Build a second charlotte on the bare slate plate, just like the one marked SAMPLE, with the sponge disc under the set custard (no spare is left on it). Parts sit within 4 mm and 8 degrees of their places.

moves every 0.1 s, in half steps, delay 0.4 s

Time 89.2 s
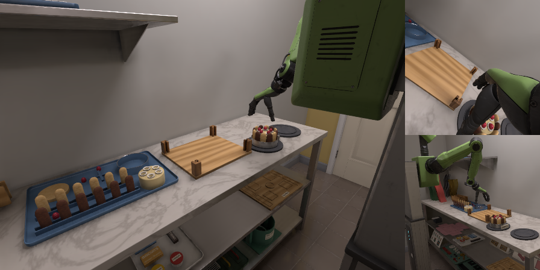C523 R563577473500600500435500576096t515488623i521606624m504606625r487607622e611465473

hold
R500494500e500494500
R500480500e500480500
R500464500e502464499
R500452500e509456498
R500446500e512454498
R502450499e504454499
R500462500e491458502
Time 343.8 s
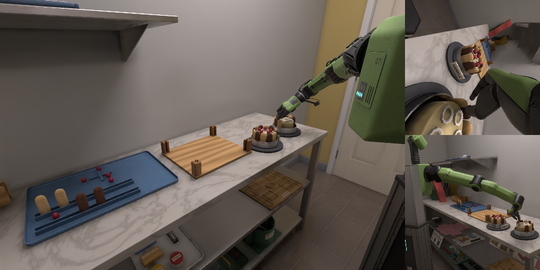C523 R612602542464582545421499438006t515532624i515562626m506544574r490540566e641528475

hold
hold
hold
B500500502
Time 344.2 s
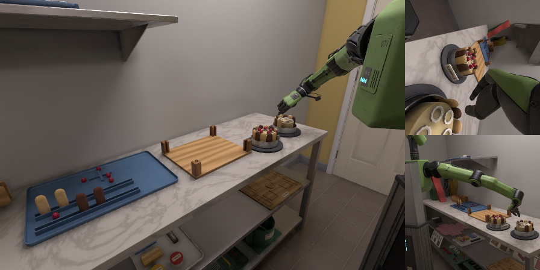C523 R612595541464582545421499438006t515532624i515562626m506544574r490540566e641522474

B500500512
B500500530
R494500499 B500500547
B500500558
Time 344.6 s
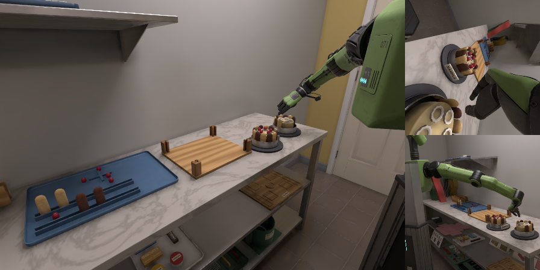C523 R612596541464582545421499438006t515532624i515562626m506544574r490540566e641522474

R494498499 B500500559
R499498498 B500500552
B500500537
R504500499 B500500519
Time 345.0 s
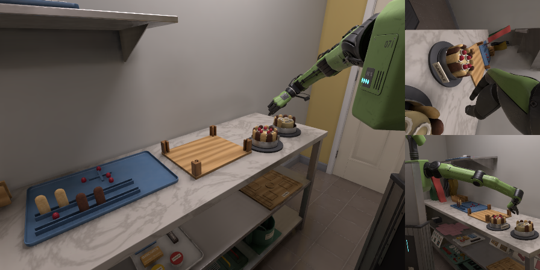C523 R593596540459582541428499431006t515532624i515562626m506544574r490540566e632522476

R506500501 B501500508
B505500510
B509500521
B514500532
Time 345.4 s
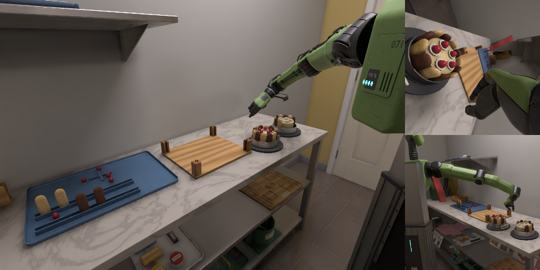C523 R567596535455582535438499422006t515532624i515562626m506544574r490540566e612522477

B518501541
R493498498 B522501549
B525501557
B527502563
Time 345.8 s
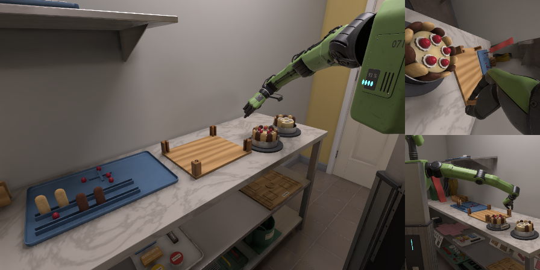C523 R557596533453581533442499419006t515532624i515562626m506544574r490540566e606522477

B530502570
R498500497 B532502574
B534502577
B535503581
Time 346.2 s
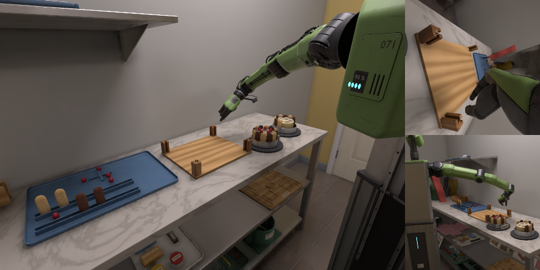C523 R519595521448582525455499411006t515532624i515562626m506544574r490540566e579522474

R500498497 B535503582
B534503580
B534503579
B533503576
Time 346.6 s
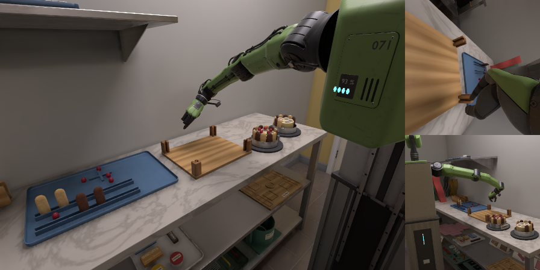C523 R469596494444582513476499403006t515532624i515562626m506544574r490540566e539522462

B532502572
B529502566
B526502560
R504498502 B523502554
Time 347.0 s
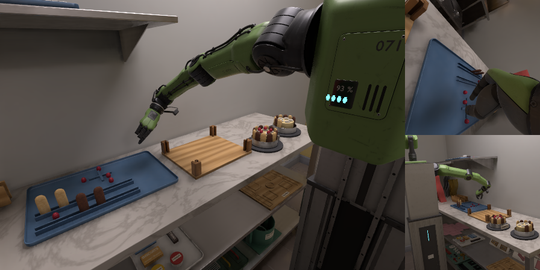C523 R424596453442582499501499400006t515532624i515562626m506544574r490540566e500522439

B520501545
B515501536
R502498503 B511501528
R504498505 B507501519
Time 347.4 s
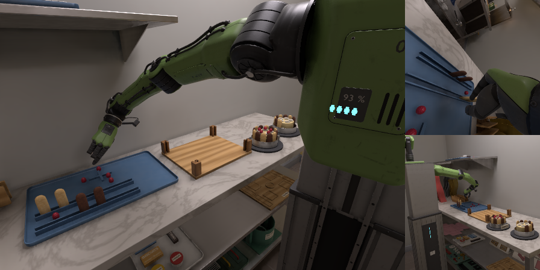C523 R396596412444582488520499402006t515532624i515562626m506544574r490540566e472522412

B504501509
R504500505
hold
hold
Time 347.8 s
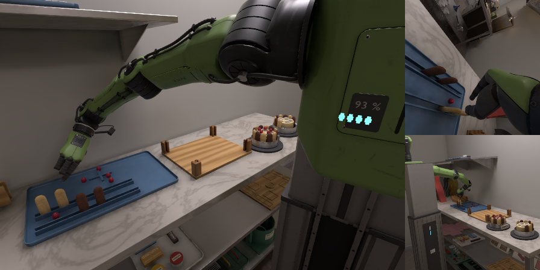C523 R385596391445582483529499404006t515532624i515562626m506544574r490540566e459522396

hold
R511502494500492500500t500497500i500502499 B500500500
R522506490500484500500t500495500i500505499
R536510487502476499500
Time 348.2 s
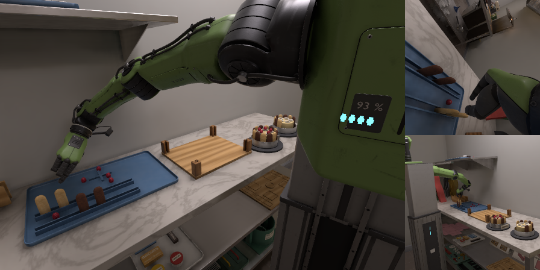C523 R385596390445582482530499405006t515532624i515562626m506544574r490540566e458522393

R544512485502470499500
R546512484500468500500
R540510483500472500500
R528506488500480500500
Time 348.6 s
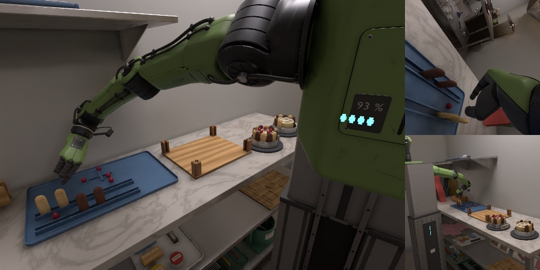C523 R388597388447582478537499407011t515529624i515565625m506544575r490540566e458522394

R518504493500488500500
hold
hold
hold
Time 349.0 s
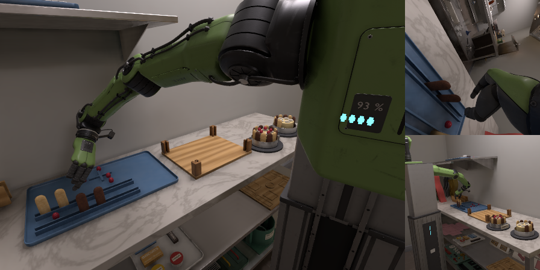C523 R397599385452582468556500417013t515527624i515567625m506544574r490540566e458521395

R502504499
R502518499e500516500
R500534500e499532498
R498540501e499542498
R498534501e499536498
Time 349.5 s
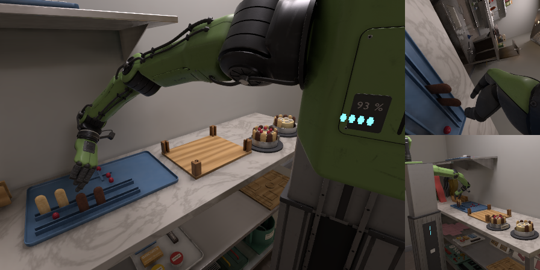C523 R398600384453582466559500419013t515527624i515567625m506544574r490540566e458520395

R500518500e499520498
hold
hold
hold
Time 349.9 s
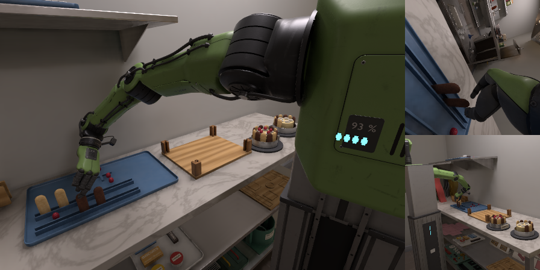C523 R398607384453582466559500419013t515527624i515567625m506544574r490540566e458526395

hold
Rt500502500
Rt500506500i500497500
hold
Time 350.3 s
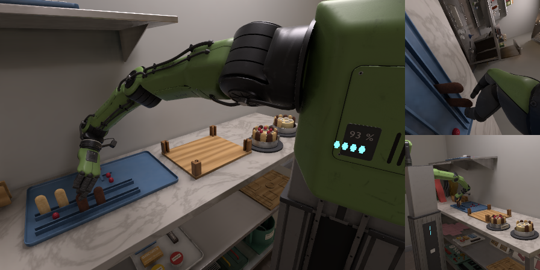C523 R398608384453582466559500419013t515527624i515567625m506544574r490540566e458528395

Rt500505500i500497500
Rt500504500i500496500
Rt500504500
Rt500504500i500496500
Rt499504500i500496500
Rt499504500i500496500
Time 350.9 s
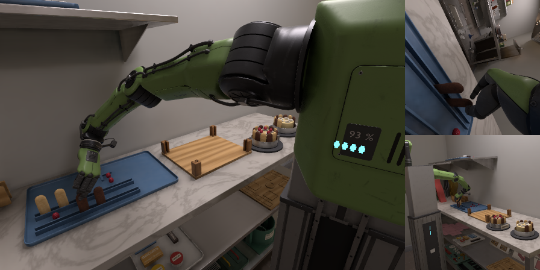C523 R398608384453582466559500419006t515533624i516564625m506544574r490540566e458528395

Rt500501500i500499500
Rt501505498i501496498m500500499r500500499
Rt502508497i501492497m500500497r500500497
hold
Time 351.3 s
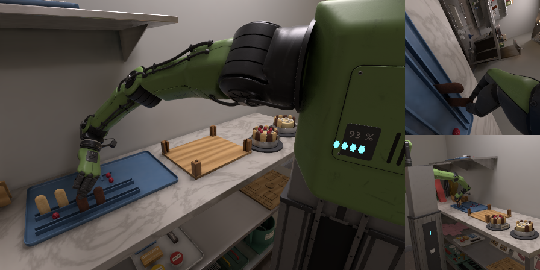C523 R398608384453582466559500419000t515537625i516561625m506544574r490540566e458528395

Rt501509497i501492498m500500497r500500497
Rm500500497r500500497
Rm500500497
Ri501491497m500500497r500500497
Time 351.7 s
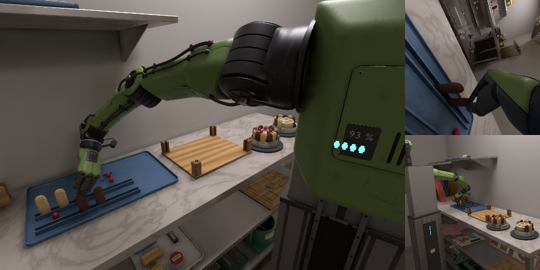C523 R398608384453582466559500419000t515538624i516559625m506544573r490540565e458528395

Rt501509497m500500497r500501497
R499494498m500500497
R499482498m500500497r500501498e499482498
R502466499e500464500
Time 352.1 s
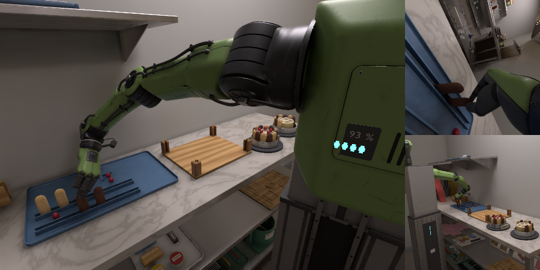C523 R398608384453582466559500419000t515538624i516559625m506544569r490540560e458528395

R503452500m500500497r500501498e500452500
R504444499e499452498
R502444499e496452498
R502450499e499452498
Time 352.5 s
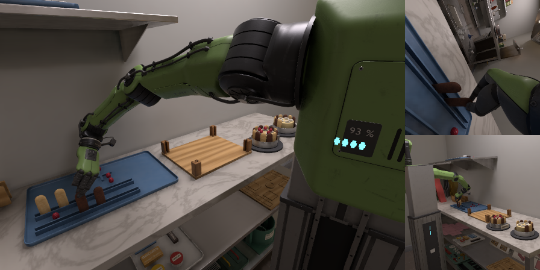C523 R398605384454582466559500419000t515538624i516559625m506544566r490541557e458527395

R502452499e499454498
R502452499e499454498
R503452498e499454498
R503460498e500456500
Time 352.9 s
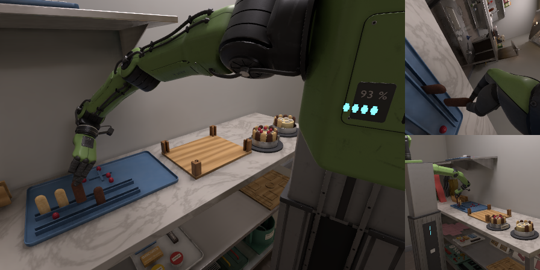C523 R398594384454582465559499419000t515538624i516559625m507544563r490542556e458517395

R502472499e501464502
hold
hold
hold
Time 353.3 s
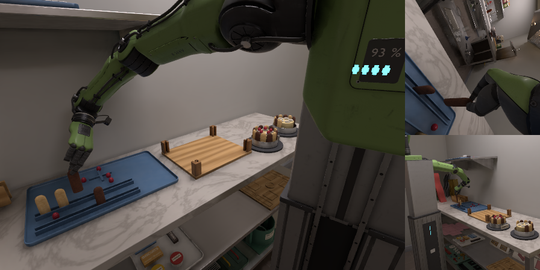C523 R398584384454582465559499420000t515538624i516559625m507544563r490542556e458507394

hold
hold
R502498499 B499500499
B496500494
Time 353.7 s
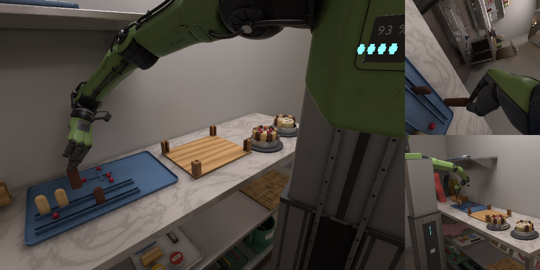C523 R398582384453582466559500419000t515538624i516559625m507544563r490542556e458502395

B490500486
B483500476
R505498506 B475501466
R506498508 B469501457
B463502450
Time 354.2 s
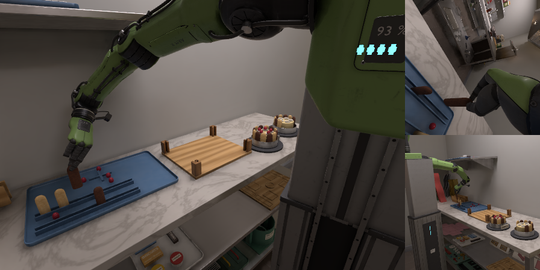C523 R399582385453582466558500419000t515538624i516559625m507544563r490542556e459502396

B458502443
R503498500 B453503436
R504498502 B449503430
B446504424
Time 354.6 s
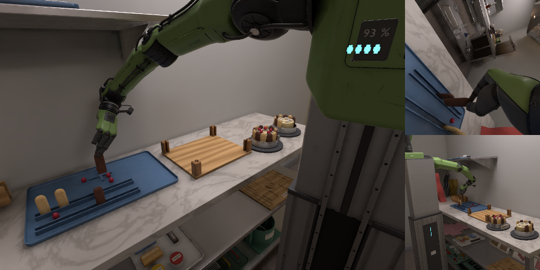C523 R412582409450582471550500413000t515538624i516559625m507544563r490542556e473502414

B444504421
B442504420
B441504419
B442505418
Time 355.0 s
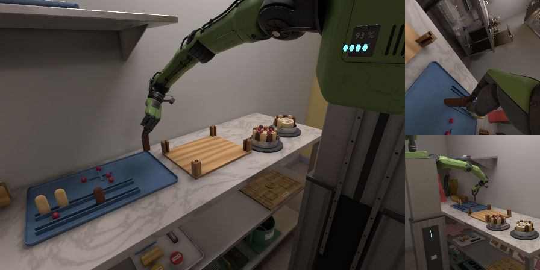C523 R443582451446582481533500406000t515538624i516559625m507544563r490542556e504502444

B443505419
B445504425
B447504429
R498498497502500499500 B451504432
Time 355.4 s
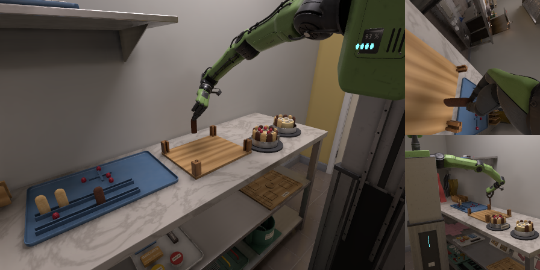C523 R493582494443582494510500400000t515538624i516559625m507544563r490542556e550503473

B455503437
B460503446
R495498497 B466502454
B472502462
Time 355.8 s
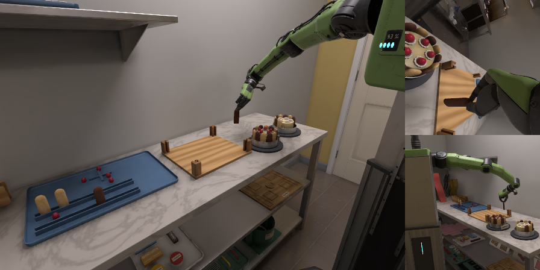C523 R551582524443582508486500401000t515538624i516559625m507544563r490542556e601503489

R493500498 B479501472
B486501481
R493500498 B493501490
R492500499
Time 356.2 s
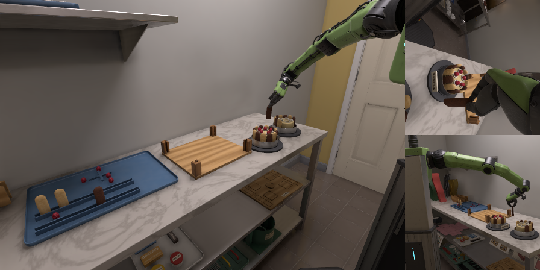C523 R597582536445582518469500405000t515538624i516559625m507544563r490542556e640502494

hold
hold
hold
hold
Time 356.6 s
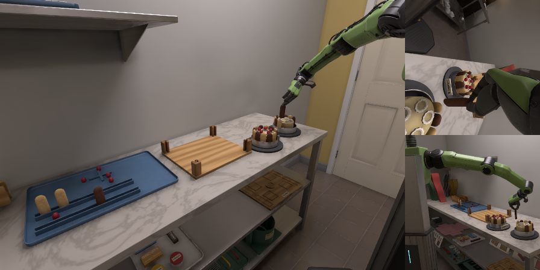C523 R613582538446582521464500407000t515538624i516559625m507544563r490542556e654502494

hold
hold
hold
R512502493494502502500
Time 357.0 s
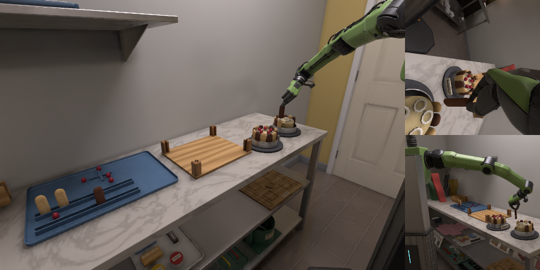C523 R612582539447582521464500407000t515538624i516559625m507544563r490542556e654502494

R526504487490504503500
R526504487490506503500
R518502491491504502500
R508500494
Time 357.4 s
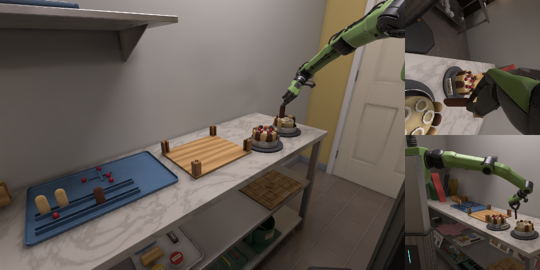C523 R613582539447582521464500407000t515538624i516559625m507544563r490542556e654502494

hold
hold
hold
R502502499
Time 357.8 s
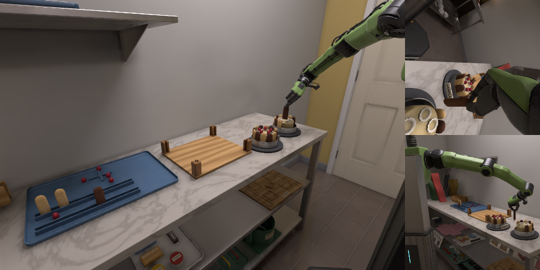C523 R617583536446582517460493408000t515538624i516559625m507544563r490542556e657505493

R502510499e500512500
R500526500e500528500
R500540500e500542500
R498548501e500546500
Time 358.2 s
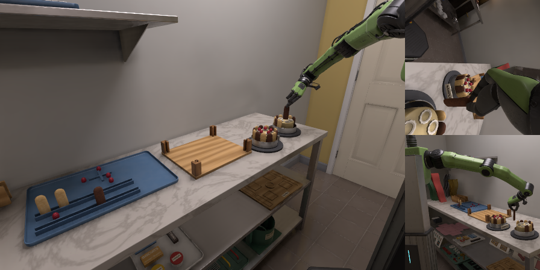C523 R618583536446582517460493408000t515538624i516559625m507544563r490542556e657505493

R498544501e500546500
R500532500e500536500
hold
hold
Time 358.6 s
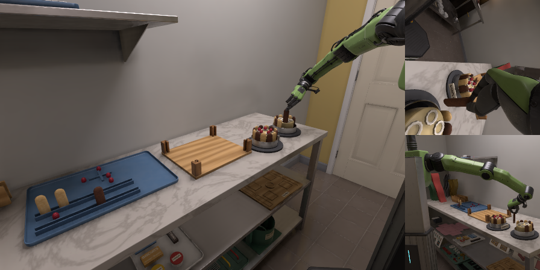C523 R618589536446582517460493408000t515538624i516559625m507544563r490542556e657510493

hold
hold
hold
R504500505503500500500
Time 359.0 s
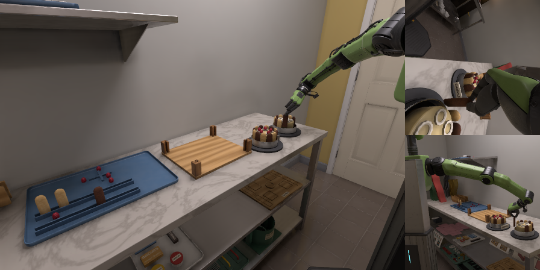C523 R618595536446582517461493408000t515538624i516559625m507544563r490542556e657517493

R505500509504500499500
R505498509506500498500
R503498507504500499500
R504500505
hold
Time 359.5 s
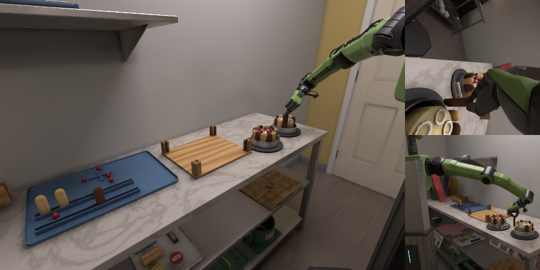C523 R618595536446582517461493408000t515538624i516559625m507544563r490542556e657517493

hold
hold
R499504498
R499518498e500518500
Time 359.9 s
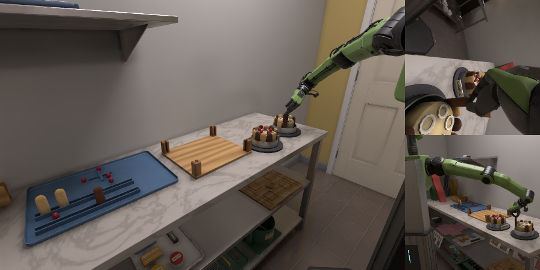C523 R619595538446582520460496408000t515538624i516559625m507544563r490542556e657517493

R500534500e500534500
R501544502e500542500
R500542503e498544501
R498532501e498534501
R499516498
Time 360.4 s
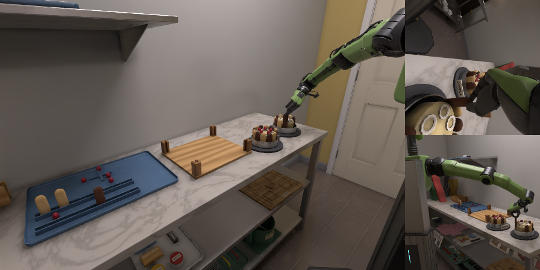C523 R619596538446582520460496408000t515538624i516559625m507544563r490542556e657518493

hold
hold
R502500499
Rt502509497m500501499r500501500
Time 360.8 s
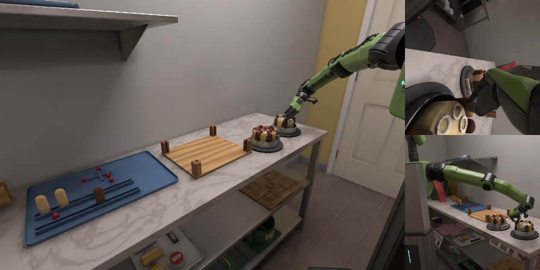C523 R619605538446582520460496408000t515538624i516559625m507544563r490542556e657527493

Rt502507498i501493498
Rt500503499i500497499m500501500
Rt499499500i500501500m500499501r500499500
Rt499498500i500502500
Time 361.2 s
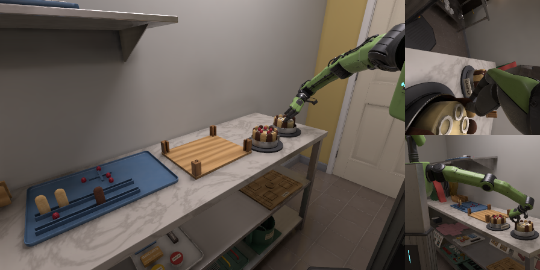C523 R619605538446582520460496408000t515538624i516559625m507544563r490542556e657527493

Rt500497500i500503500
Rt500498500
Rt500497500i500501500m500500502r500499502
Rt500497500i500499500m500498504r500499505
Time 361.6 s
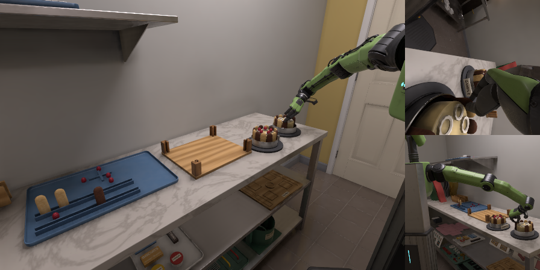C523 R619605538446582520460496408000t516538624i516560625m507545563r490543556e657528493

Ri500499500m500499507r500499505
Rm500500505r500499506
Rt500499500m500500503r500499505
Rm500500502r500500504
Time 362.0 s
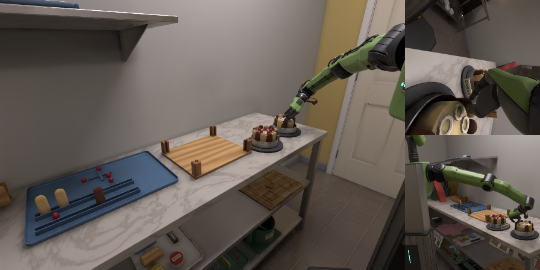C523 R619605538446582520460496408004t515535624i516562625m507544564r490542556e657528493

Rm500500502r500500503
R500498500m500500502
R500490500m499500502e500490500
R500478500e500476500
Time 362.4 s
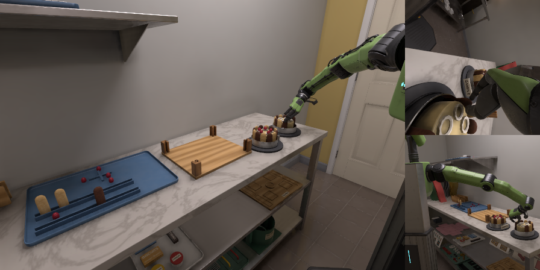C523 R619605538446582520460496408005t515532624i516562625m507543570r490540563e657528493

R499468498m500501502e500466500
R499470498e500468500
R500482497m500501501e500482500
hold
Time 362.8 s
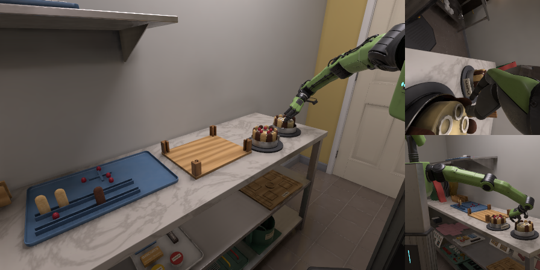C523 R619605538446582520460496408005t515532624i516561625m507543572r490540566e657527493

hold
hold
hold
hold
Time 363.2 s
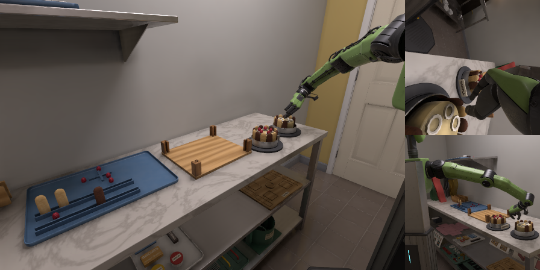C523 R619599538446582520460496408006t515532624i516561625m506544574r490540566e657521493

B500500509
B500500525
R496500501 B499500542
R494500499 B499500553
